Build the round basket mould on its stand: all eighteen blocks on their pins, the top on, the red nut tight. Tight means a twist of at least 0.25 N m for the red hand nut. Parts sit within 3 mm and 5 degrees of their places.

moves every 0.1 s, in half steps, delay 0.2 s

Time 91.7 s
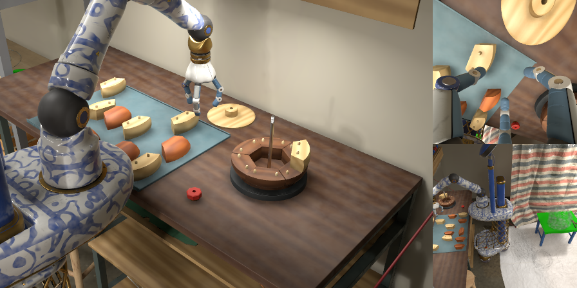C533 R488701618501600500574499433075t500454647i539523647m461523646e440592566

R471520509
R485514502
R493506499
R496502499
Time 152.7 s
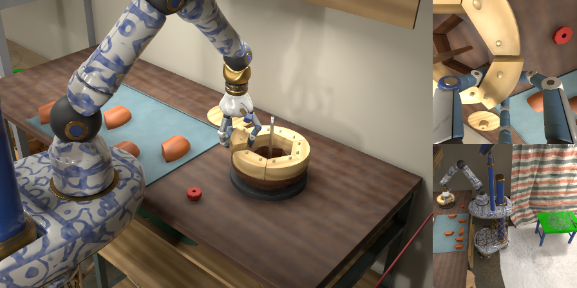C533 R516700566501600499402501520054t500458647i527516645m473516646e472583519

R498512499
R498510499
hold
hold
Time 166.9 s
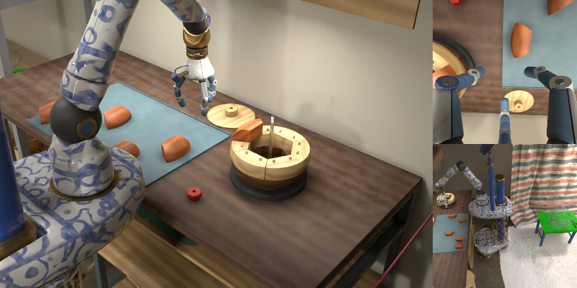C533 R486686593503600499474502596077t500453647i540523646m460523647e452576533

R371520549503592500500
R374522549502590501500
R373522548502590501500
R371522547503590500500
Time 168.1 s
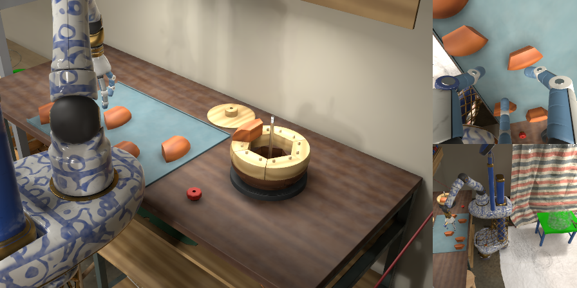C533 R411698623502600500600498497077t500453647i540523646m460523647e412587559

R382520537503554500500
R397520532502536501500
R418522524502522501500
R442522518
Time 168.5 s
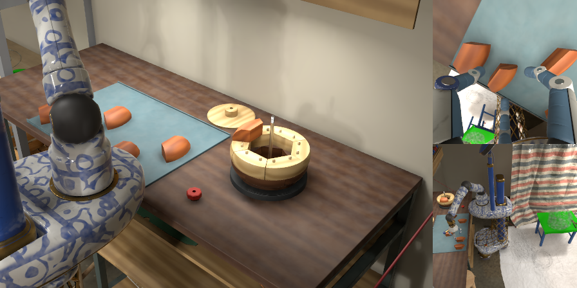C533 R382703634502600500581499442077t500453647i540523646m460523647e395598564

R465516509502504501500
R482512505
R493506502
R497504497
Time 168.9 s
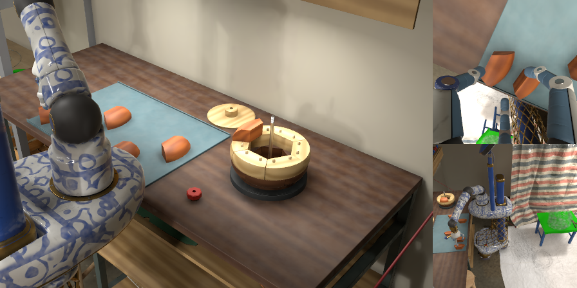C533 R368707638501600500575499434077t500453647i540523646m460523647e387607568

hold
R500502497
hold
hold
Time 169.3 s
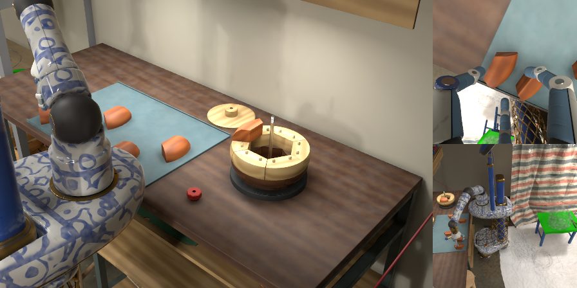C533 R367708639501600500575500433077t500453647i540523646m460523647e387608568

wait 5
R501516496
R500534494
R500550494500498500500
R498554496
R500550497
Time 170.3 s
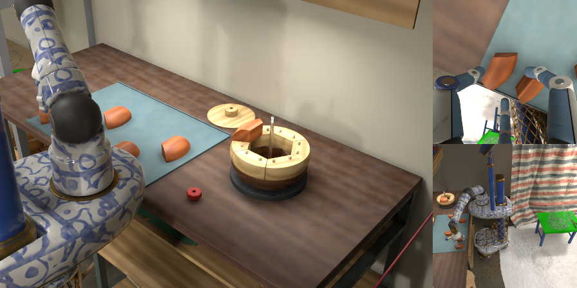C533 R368710639501600500575500433077t500453647i540523646m460523647e387609569

R498536499
R500520497
hold
hold
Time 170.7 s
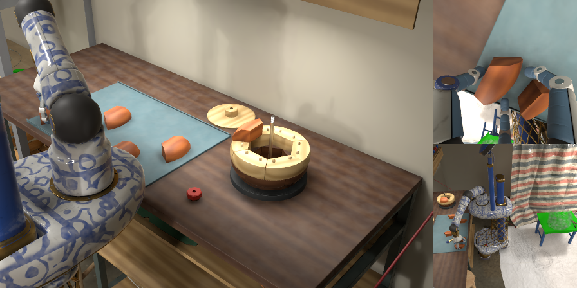C533 R367720638501600500575499434077t500453647i540523646m460523647e386615571

hold
Rt500506500i496497500m504497500
Rt500510500
Rt500500499i496498500m504498500
Ri496498500m505498500
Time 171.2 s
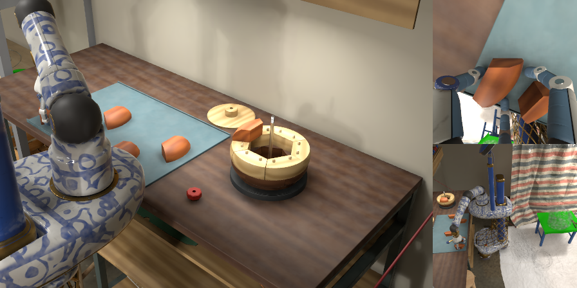C533 R367722639501600500575500434077t500453647i540523646m460523647e386615571

Rt500505499i495497500m505497499
Rt500514498i488493497m512493497
Rt500520496i482490494m518490494
Ri482488494m518488494
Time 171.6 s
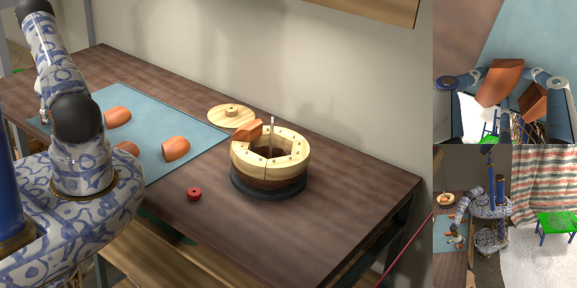C533 R368722638501600500575500434067t500456646i535520646m465520647e386615571

Ri486487495m513488495
Rt500518496i491487497m509487497
R497492497i492487497
R497480497m508486497
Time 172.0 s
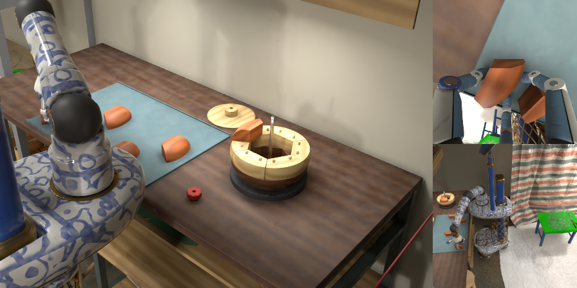C533 R368722638501600500575500434058t500458646i528521645m472521645e386615571

R500460497
R504438495i492486496m508486496
R515432486501498498500
R534442474501494498500t500519495i493486496m508486496
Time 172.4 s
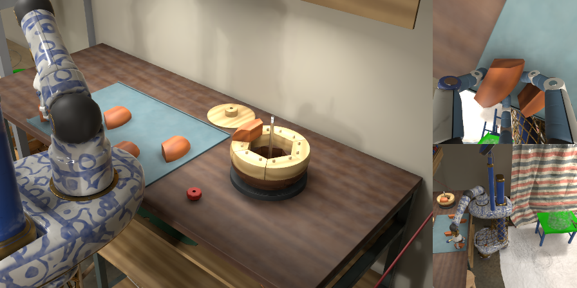C533 R367717638501600500575500434058t500458647i528520645m472520646e386612570

R560460457500484500500
R584472441500468500500
R599478430500448500500i494486497m506486496
R602480427498428499500
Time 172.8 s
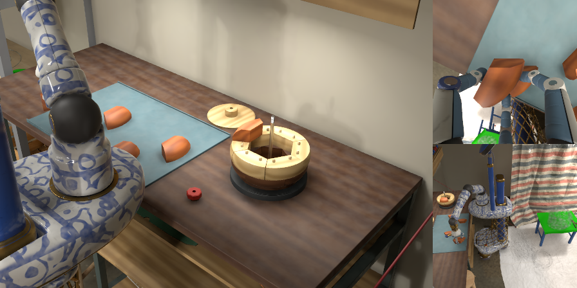C533 R374706633501600501579500438058t500457647i528519645m472519646e391600564

R598482431498416499500
R591484436498412499500
R587484441498410499500i495486497m505486497
R586484442498410499500
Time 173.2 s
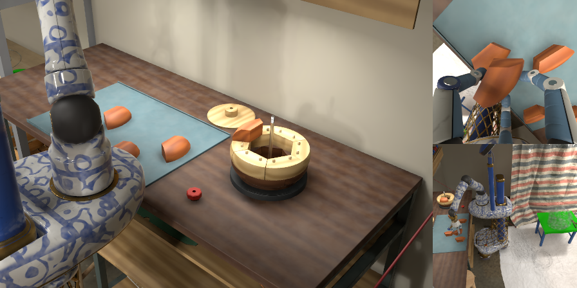C533 R395702619500600502598500481058t500457647i528519645m472519645e405586556

R584484444497412500500
R586484442497410500500
R587484443498410499500i496486497m504486497
R587484446500410500500
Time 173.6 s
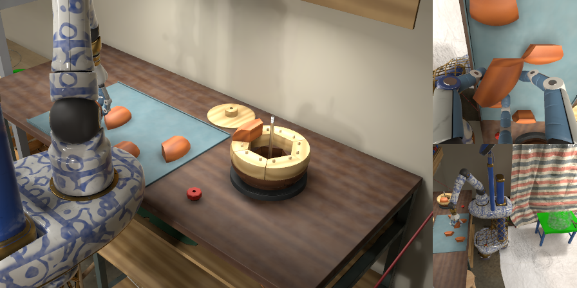C533 R413698607500600502590499543058t500456647i529518645m472519645e419578548

R586484445498410499500
R587484446498410499500t500521495i497486497m503486497
R589482448498410499500
R587482449500412500500
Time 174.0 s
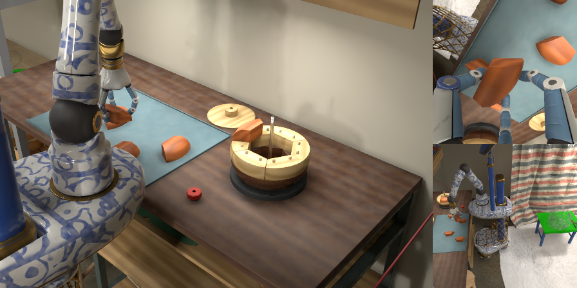C533 R431695596500600501546499589058t500456647i529518645m472518645e430573538

R587484449498410499500
R590484449498410499500
R589484450498410499500
R590484452500410500500
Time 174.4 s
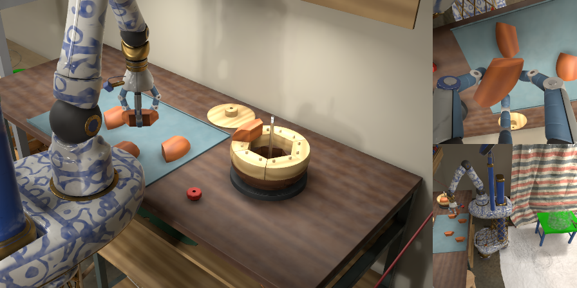C533 R450692585500600501484499599058t500456647i529518645m471518645e436570528

R590484452498410499500
R592484453500410497500
R591484455500410497500
R592484453500410500500
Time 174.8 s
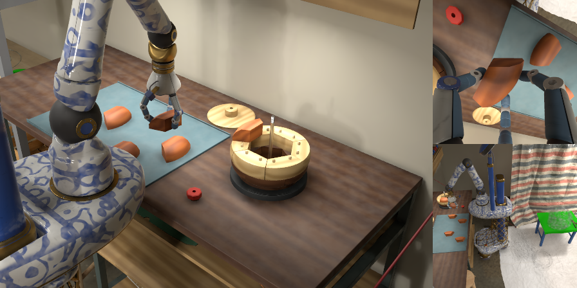C533 R469689575500600500428500569058t500456647i529518645m471518645e441569521

R598484453500410500500
R607486448501414498500
R610492448500428497500
R605496451500446497500
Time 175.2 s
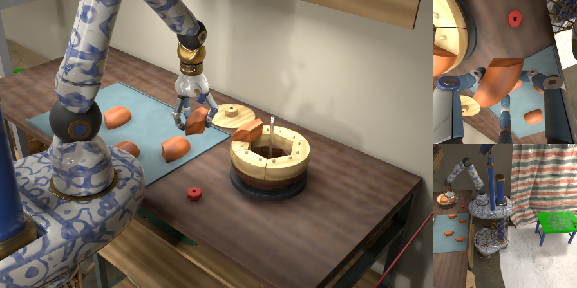C533 R488685566500600500401500513058t500456647i529518645m471518645e447569516

R587500459500466497500
R566502467500482497500
R544504477500492497500
R525504487
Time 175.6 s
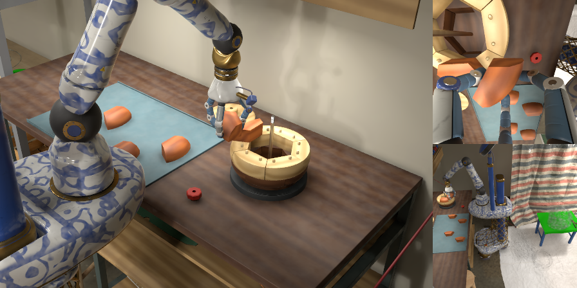C533 R509684556500600500404500473058t500456647i529518645m471518645e457573512

R511502494
R504500495
hold
hold
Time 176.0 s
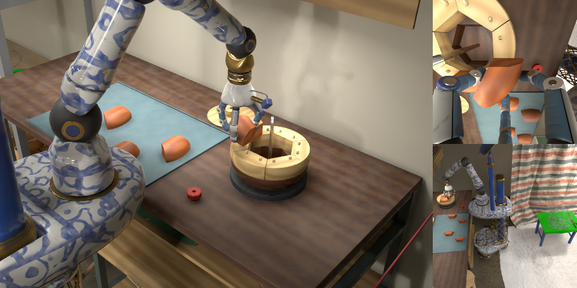C533 R516685553501600499405501469058t500456647i529518645m471518645e461575511

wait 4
R496498499
hold
hold
hold
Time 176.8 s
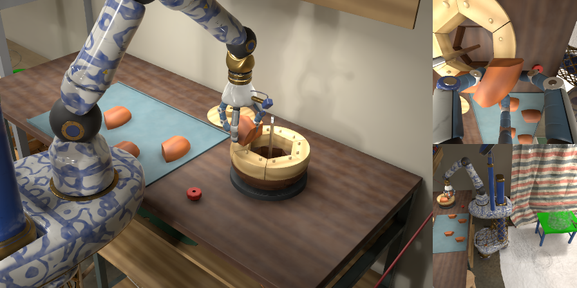C533 R516685553501600499405501469058t500456647i529518645m471518645e461574511

R503512497501498498500
R504524498
R504534498501500498500
R501534498
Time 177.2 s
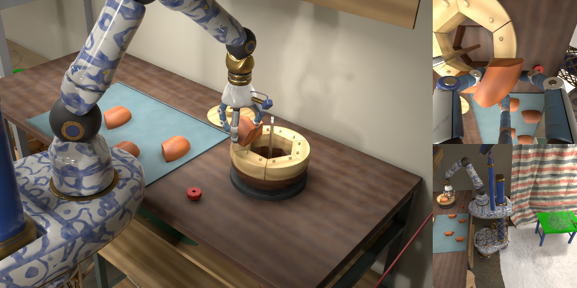C533 R517686553502600500405502468058t500456647i529518645m471518645e461575511

R500532500501500498500
R503526500
R501522498
R500518497
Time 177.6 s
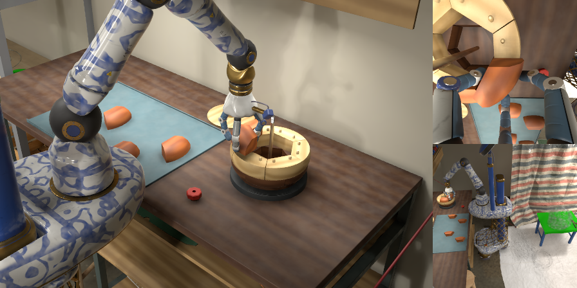C533 R518693553502600500405502469058t500456647i529518645m471518645e465577512

R498512499
R498508499
R498506499
R497502497
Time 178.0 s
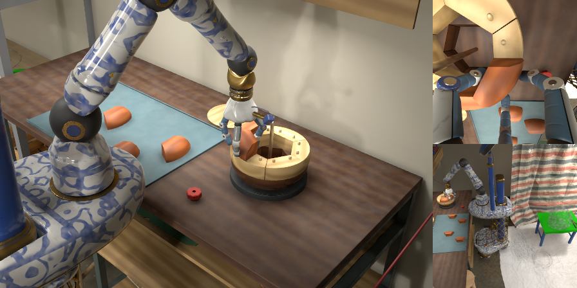C533 R518696553502600500405502469058t500456647i529518645m471518645e468579513

R497500497
hold
Rt500516496i496494498m504494498
Rt500506499i499497499m501497499
Rt500499500i501500500m499500500
Rt500498500
Rt500498500i502500500m498500500
Rt500498500i503501500m497501500
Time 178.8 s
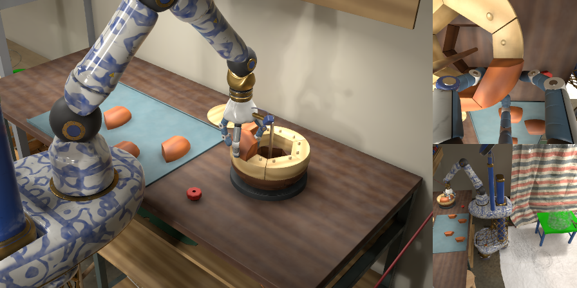C533 R518697553503600500405502469061t500454647i529519645m471520645e468579513

Rt500495500i508503500m492503500
Ri509504501m490504501
Rt500499500i508503501
Rt500502500
Rt500504500
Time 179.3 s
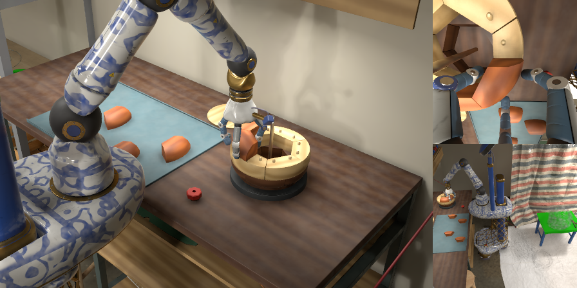C533 R518697553503600500405503469073t500449647i536522646m464522646e468579513

hold
R498496499m499500500
R498484499
R497470497
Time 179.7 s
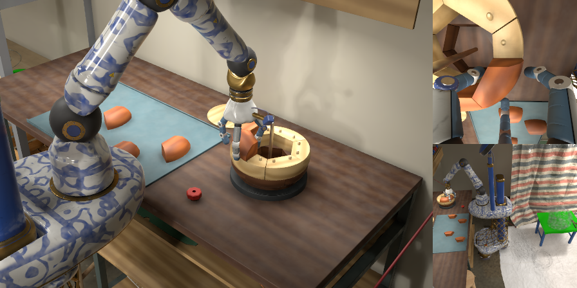C533 R518697553503600500405502469077t500452647i540523646m460524646e468579513

R491450498
R485438502500502500500
R461450514500506500500
R436472524500516500500
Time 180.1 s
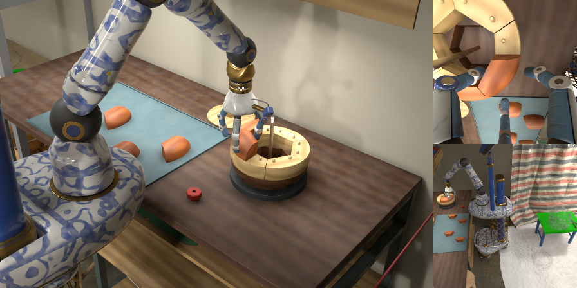C533 R517689553503600500405503469078t500452647i540523646m460524646e464577512

R409490534502536501500
R389498541502558501500
R389504541500576503500
R399510539502588501500
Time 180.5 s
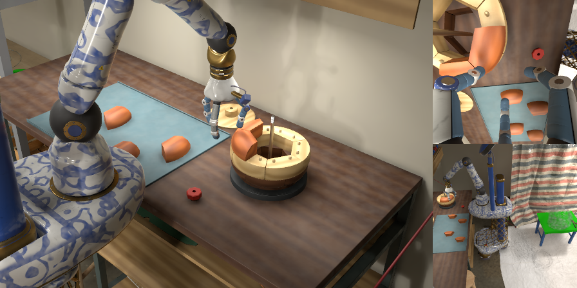C533 R503684559503600501401503487077t500453647i540523646m460524646e454571513

R410514536503590503500
R413516535503592503500
R412518537503592503500
R413518535502592501500
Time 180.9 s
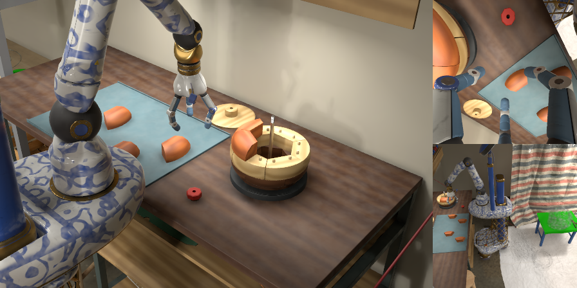C533 R483686568503600501412502547077t500453647i540523646m460524646e443569517

R413516535502592501500
R414516537503592503500
R415518539503592503500
R416518541503592503500
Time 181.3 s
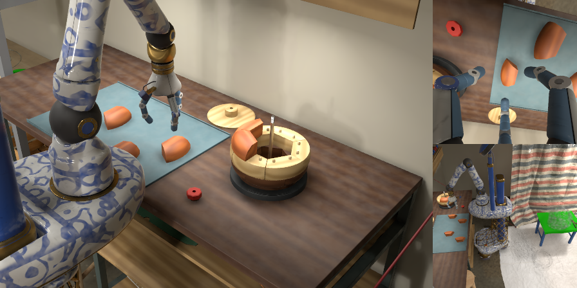C533 R465689576503600500459501591077t500453647i540523646m460524646e438568521

R413518541502592501500
R415518539502592501500
R416518541502592501500
R416518544503594503500
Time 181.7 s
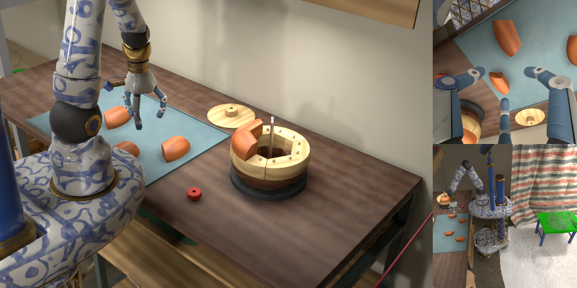C533 R448693585503600500522499597077t500453647i540523646m460523646e435569528

R416518544503592503500
R419516543502592501500
R418518545502592501500
R418518545502592501500
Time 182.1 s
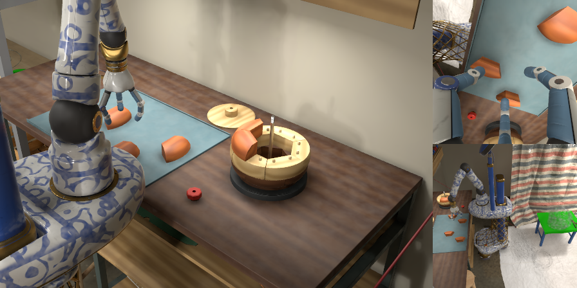C533 R431696595502600501577498563077t500453647i540523646m460523646e429572537

R418518545503592500500e462532552
R417516546503592500500
R411518550502592501500
R407520554502588501500
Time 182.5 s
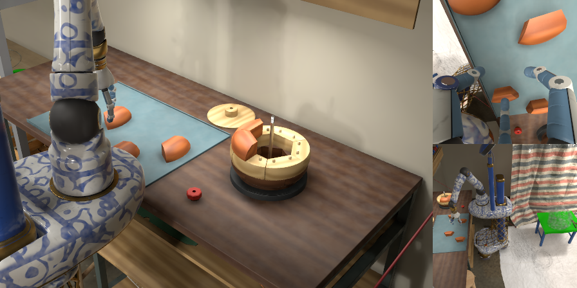C533 R414700605502600500600498502077t500453647i540523646m460523646e419577546

R406520556500574500500
R407520554501556498500
R425522543503534500500
R447524530502516501500
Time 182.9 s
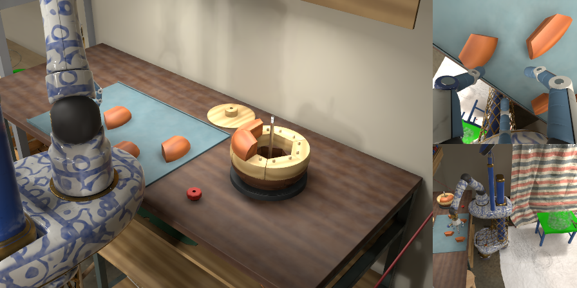C533 R395703617501600499585499447077t500453647i540523646m460523646e406585555

R469518518502506501500
R482512508
R490506502
R496504499
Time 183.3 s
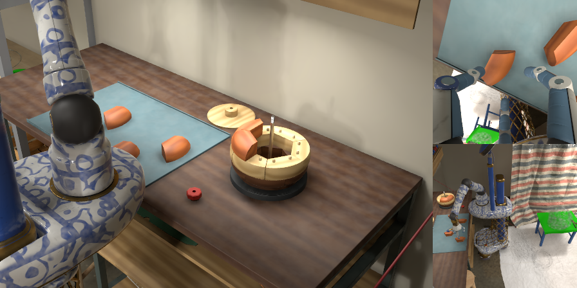C533 R385707623501600500578499438077t500453647i540523646m460523646e398592560

hold
hold
hold
hold
hold
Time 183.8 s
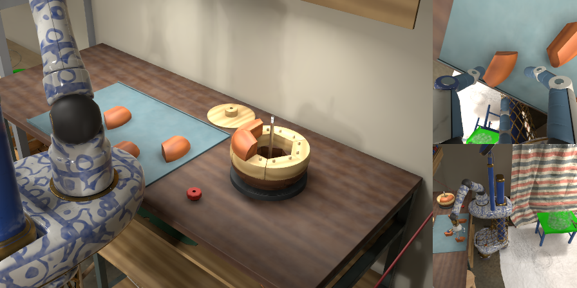C533 R384708623501600500578500438077t500453647i540523646m460524646e398593561

R501502498
hold
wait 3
Re483510504
Re456516496
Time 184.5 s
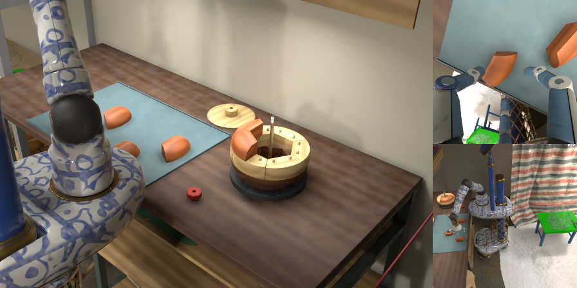C533 R385708623501600500578500438077t500453647i540523646m460524646e398593561

Re441522491
Re440528490
R500500497e438532491
R500502497e437540490
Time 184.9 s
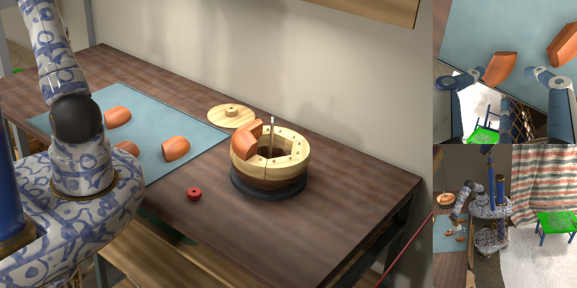C533 R385708623500600500578500438077t500453647i540523646m460524646e389594558

Re436548491
Re434558490
R500500500e434566493
Re436578494
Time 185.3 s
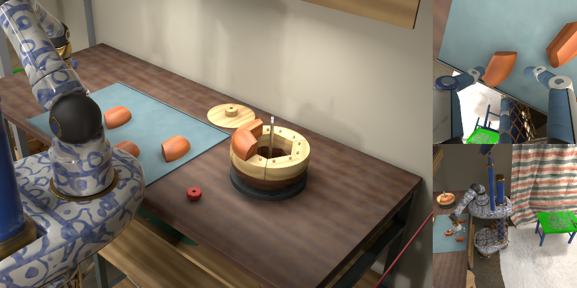C533 R385708623500600500578500438077t500453647i540523646m460523646e375601554

R501502498e440586495
R501502498501500498500e447594496
Re456604501
Re465614506
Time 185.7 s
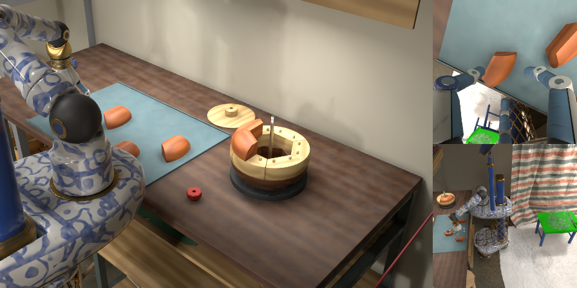C533 R385708623500600500578500438077t500453647i540523646m460523646e360615549

Re481598513
hold
hold
hold
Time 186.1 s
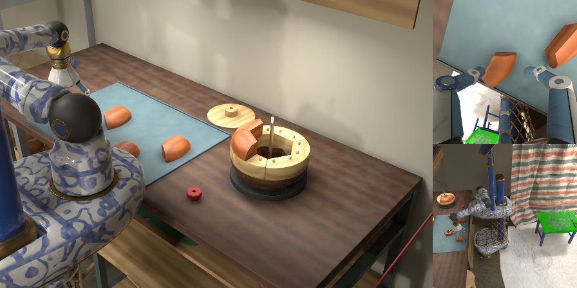C533 R384708623501600501579500438077t500453647i540523646m460524646e351635546

hold
R497518497500502500500
R495534496500504500500
R495550496e508530521
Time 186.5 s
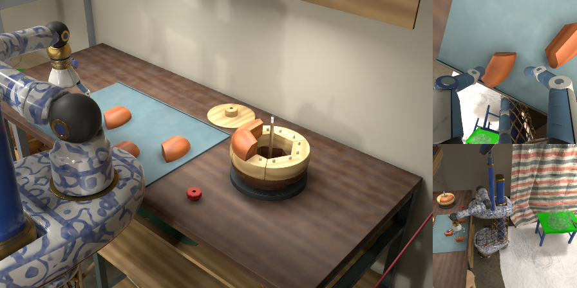C533 R385708623500600500578500438077t500453647i540523646m460524646e351637546

R497556497e508536521
R500550497e510534522
R500538497
R500520497
